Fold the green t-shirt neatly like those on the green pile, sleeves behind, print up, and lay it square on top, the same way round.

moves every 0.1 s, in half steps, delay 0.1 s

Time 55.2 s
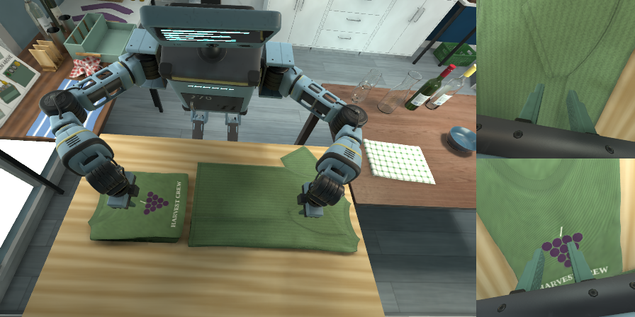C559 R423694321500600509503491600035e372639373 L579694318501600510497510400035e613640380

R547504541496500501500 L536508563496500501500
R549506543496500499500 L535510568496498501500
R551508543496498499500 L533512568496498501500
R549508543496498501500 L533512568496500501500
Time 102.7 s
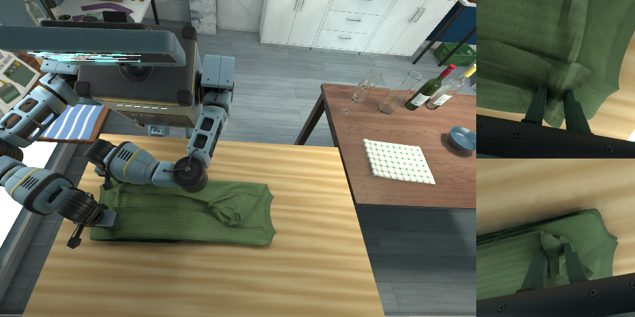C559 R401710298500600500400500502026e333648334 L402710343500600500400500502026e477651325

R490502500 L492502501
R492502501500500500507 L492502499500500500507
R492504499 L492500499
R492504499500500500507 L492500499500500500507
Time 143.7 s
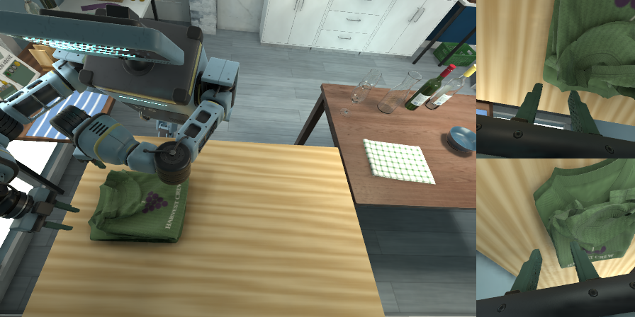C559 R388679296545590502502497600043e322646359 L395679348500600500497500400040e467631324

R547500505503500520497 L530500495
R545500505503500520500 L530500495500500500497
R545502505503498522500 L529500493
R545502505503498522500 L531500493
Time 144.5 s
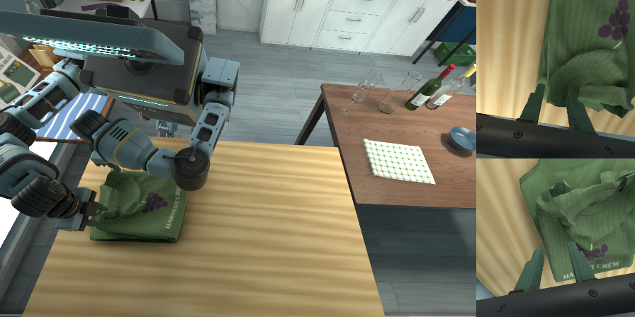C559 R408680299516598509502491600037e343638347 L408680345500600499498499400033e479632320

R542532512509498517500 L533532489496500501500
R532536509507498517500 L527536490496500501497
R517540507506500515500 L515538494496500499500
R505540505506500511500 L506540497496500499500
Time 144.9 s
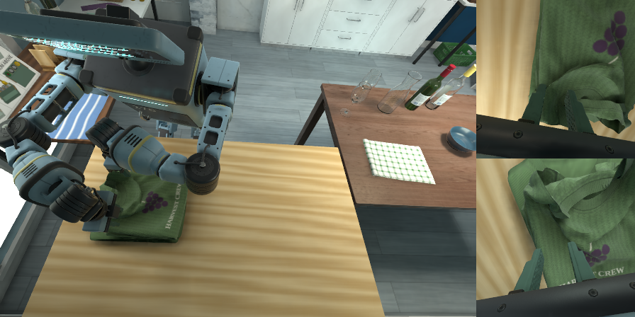C559 R416687301503599514502486599037e355639343 L415687343500600496498496400030e487636319

R497544505503498508500 L500544498496500501500
R492548503501498506500 L496546499496500501500
R490538502501500506500 L493536497496500501500
R488522500 L490522500496500501500
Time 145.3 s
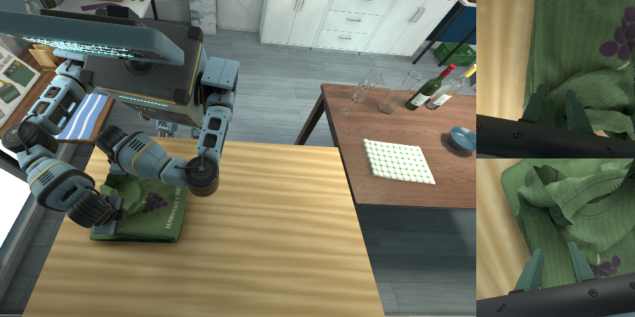C559 R416697302497599517502483599037e359642343 L415697343500600493497493400030e487641319

R482508501502500500500 L482510501
R476498502502500498500 L474504500
R468492501499500496500 L465500499
R464492500499500494500 L460500500
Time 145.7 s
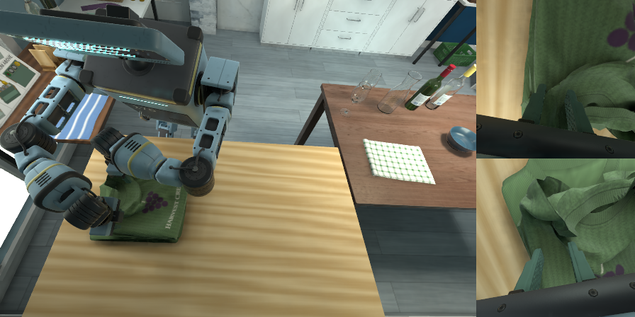C559 R411698302497598517502483598037e356644343 L410699343500600491497491400030e483642320

R462492500 L458500502
R462494502501502494500 L460500502
R464496501500502488500 L464500501
R464500500500502484500 L468502501
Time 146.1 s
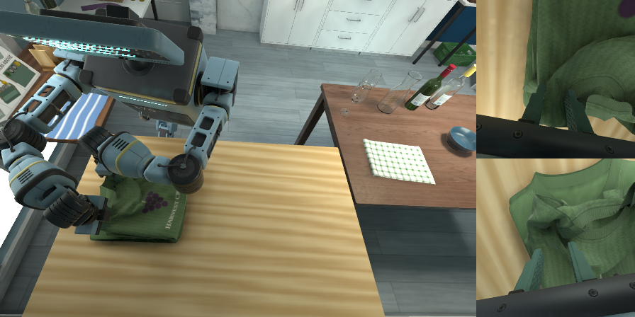C559 R403697302502598517502483598037e348644345 L401699343500600491498491400030e475642321

R465502499499502482500 L470502501
R468504501499500480500 L470504501
R468506501499502478500 L472508500
R467510499499502478500 L474512500
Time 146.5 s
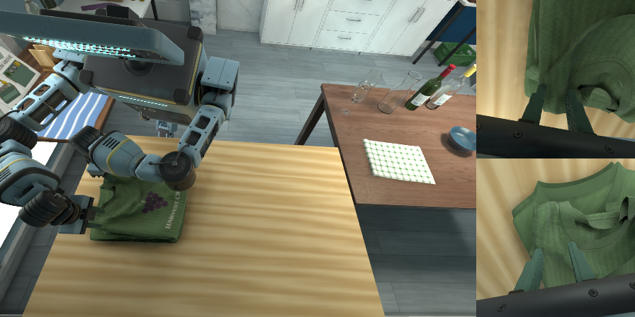C559 R396697302516597516501483599037e337647350 L394700343500600491497491400030e469643323

R470518501498502476500 L474516502
R472524500498502476500 L474518502
R470524501497502478500 L476520502500500502500
R471522498497502478500 L476518502
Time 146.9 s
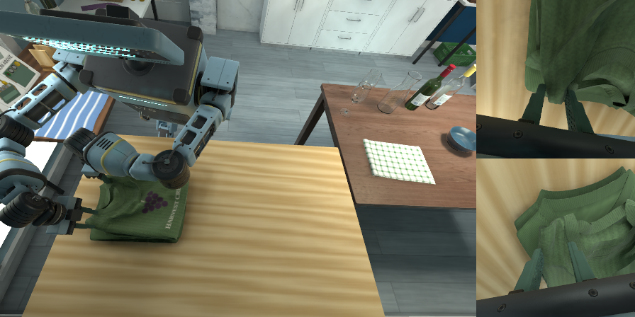C559 R389701302533593515499484599037e328652356 L389703344500600492497492400030e463644326

R473520498497502480500 L476516502501500504500
R473518498495502483500 L476514504503500508500
R473514498496502484500 L478512503503500508500
R478510499496502486500 L478508503501500506500
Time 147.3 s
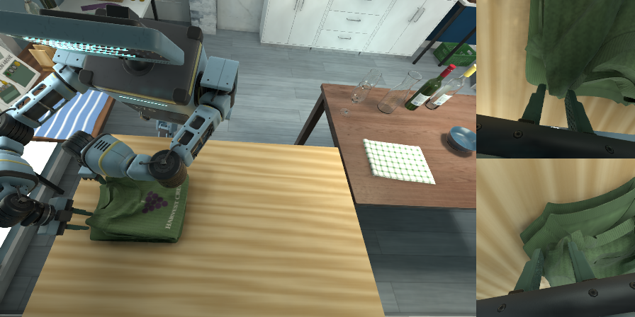C559 R383706302547588511499488599037e321658363 L384707344496600493498493400030e460647327

R480506499497502490500 L478506501501500506500
R480504499497502494500 L480506503501500508500
R484504498497502496500 L484504502503500508500
R486502498497500496500 L486502502503500506500
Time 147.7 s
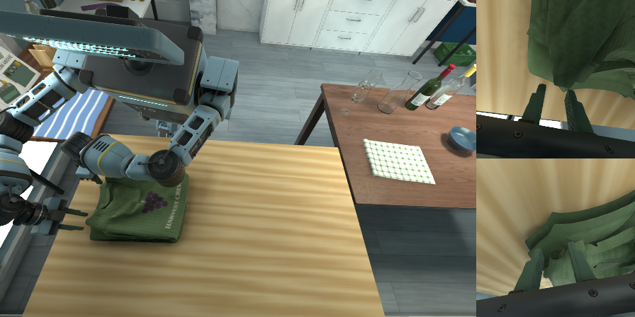C559 R378707302552585509499490600037e318660367 L379708345491599494498494400030e459649328

R488500498497500496500 L488500500501500504500
R490500500 L490500502501500504500
R494500499 L494500501
R496500499 L496498501
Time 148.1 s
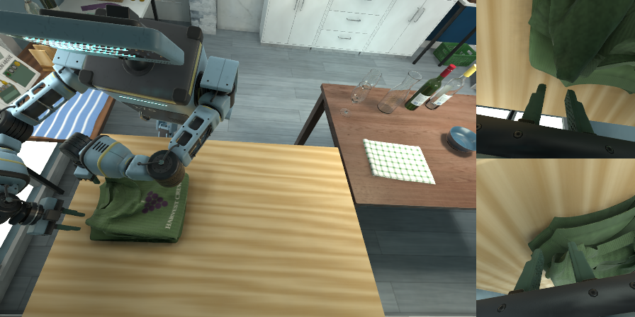C559 R376707302554584507500492600037e316660368 L377708345488599495498495400030e458650329

R494496499498500498500 L496494501500500502500
R490492498 L494488501
R483484496498502500500e489484506 L492478503501500504500
R477476495496502501500 L491468505503502504500
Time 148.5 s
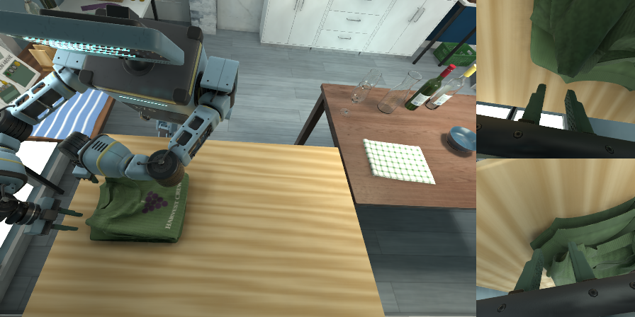C559 R374706301555583506500493600037e315660369 L376706345487599495498495400030e458649329

R481470495496502501500 L495464507
R489468494496500501500 L499462506502500500500
R497464492496500501500 L503462506502500498500
R501464494 L505462507503500495500
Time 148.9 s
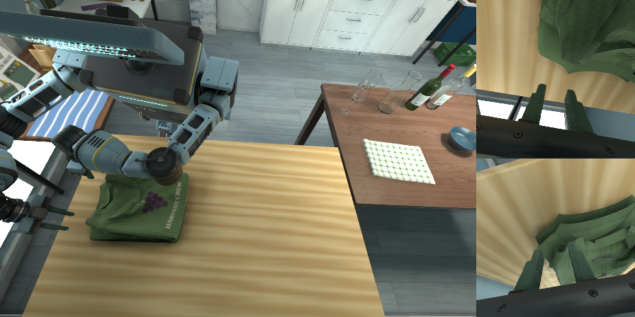C559 R371699300554584503501496600037e313656370 L375698346486599497498497400030e457646329

R501464494498502500500 L507462509503500493500
R503462493 L509462507501500494500
R505460495498500498500 L513462506501500494500
R509460495496500499500 L517464507501500494500
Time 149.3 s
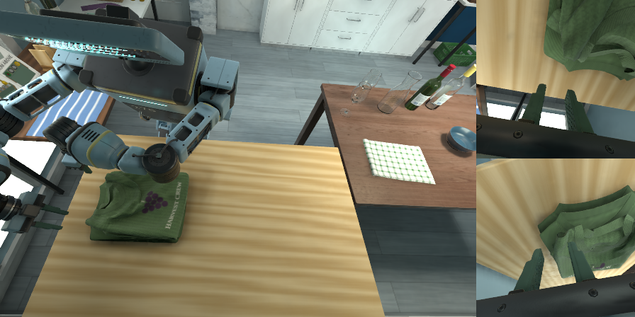C559 R371691299554584501502497600037e313653369 L377690348490599499498498400030e457641329

R512462496 L519464507501500494500
R514462496498500500500 L519468507501500496500
R512470496 L515476506501500496500
R508484497498500500500 L510486502
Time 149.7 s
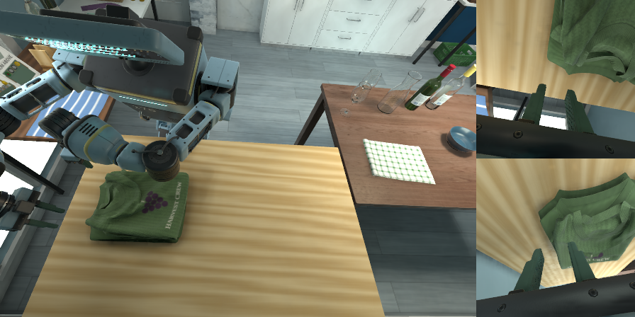C559 R374683298555584499502500600037e313650367 L381682350494600500498499400030e457637328

R504492499 L504494501
hold
R500500500
hold
L500500500
R502502500 L502500500
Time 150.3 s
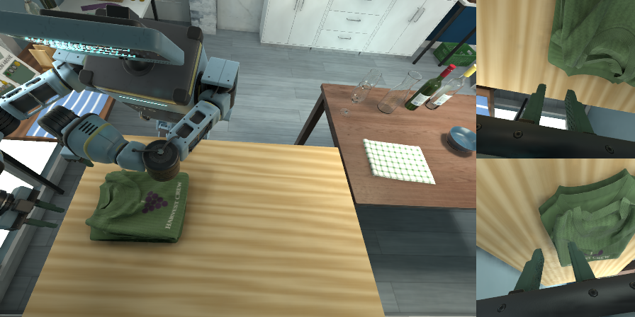C559 R374681297555584499502500600037e314649367 L382681350495600500498500400030e458636328

R504502499500500502504 L504502499500500500505
R508504499501500504500 L506506499500500502500
R512506500501500504505 L508508499501500504506
R516510500501500504500 L512510498501500506500
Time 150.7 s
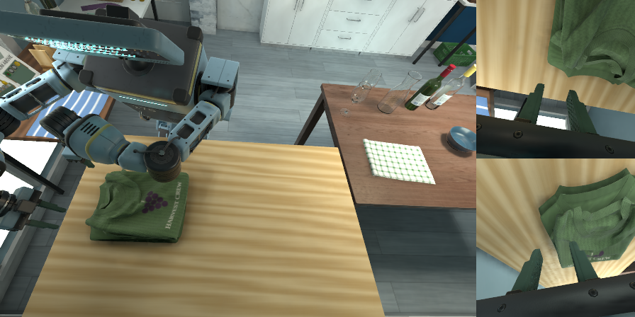C559 R375682297553585499502500600046e314649366 L382682350494600500498500400041e459636327

R520514499499500506508 L514512500501500506508
R524516500499500508500 L516516500501500506500
R526518500502500510509 L516518498501500508511
R526522500502502512500 L518522497502500510500
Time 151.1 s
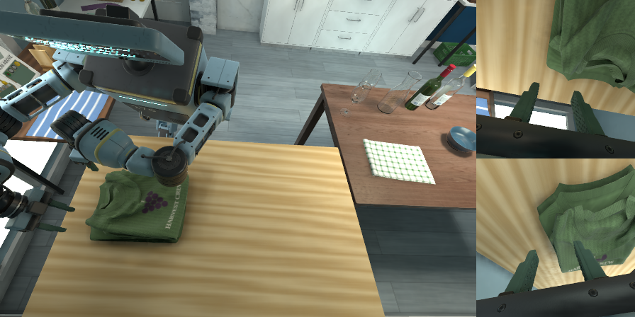C559 R380685297549587499502500600060e316649364 L386685350489599500498500400055e464639325

R526524500500500512510 L518524499500500510512
R526526500500500514500 L516526500500500510500
R524528498500500514507 L514528500500500512508
R520528499500500514500 L512530498502500510500
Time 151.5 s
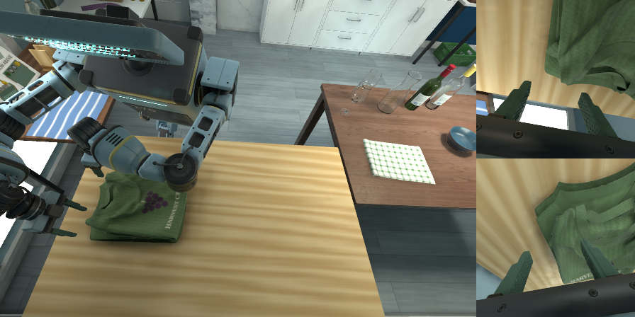C559 R386690297540592499502500600079e320649361 L389690349481598500498500400078e471643323

R516530500500500512500 L508530499501500508500
R512532500500500510500 L506530501
R510534500501500508500 L504532501e510512498
R508532501501500506500 L504532499
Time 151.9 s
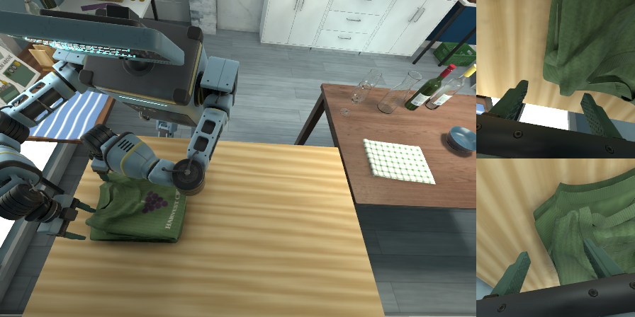C559 R389697297532595499502500600080e324650358 L391697349476597501498500400080e476649322

R506532501499500506500 L504530499
R506528499499500506500 L503528504
R503524495 L501526506
R498520490501500504500 L500520510
